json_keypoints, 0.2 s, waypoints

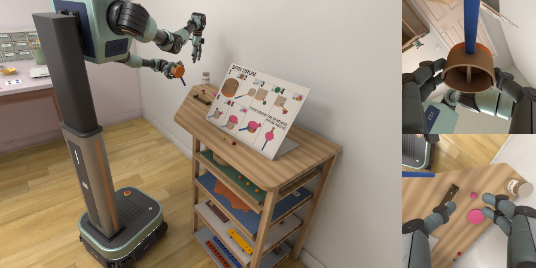R 659 -94 1147, 3 8 -100, 94 33 6, 38, tips 0 -28 145, 12 27 147, -12 27 147. L 481 -88 1113, -40 -91 12, 78 -27 56, 65, tips 0 42 145, 12 -40 146, -12 -41 146. Base. Camera -608 -1041 1544, 70 49 -52, 59 -81 3
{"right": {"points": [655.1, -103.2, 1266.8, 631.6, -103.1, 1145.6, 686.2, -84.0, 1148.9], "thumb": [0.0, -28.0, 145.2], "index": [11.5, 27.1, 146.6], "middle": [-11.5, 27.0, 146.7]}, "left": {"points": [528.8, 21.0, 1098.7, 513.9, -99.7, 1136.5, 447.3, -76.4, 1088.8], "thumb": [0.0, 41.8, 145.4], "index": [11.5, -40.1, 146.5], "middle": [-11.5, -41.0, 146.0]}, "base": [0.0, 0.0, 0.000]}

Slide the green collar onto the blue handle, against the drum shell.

{"right": {"points": [662.8, -100.3, 1263.1, 637.7, -101.0, 1142.3, 692.5, -81.8, 1144.7], "thumb": [0.0, -28.1, 145.2], "index": [11.5, 27.2, 146.5], "middle": [-11.5, 27.2, 146.6]}, "left": {"points": [534.8, 23.6, 1095.8, 513.9, -94.8, 1129.6, 459.5, -75.9, 1091.1], "thumb": [0.0, 18.5, 140.9], "index": [11.5, -24.9, 144.7], "middle": [-11.5, -24.6, 143.5]}, "base": [33.7, 10.6, 0.009]}
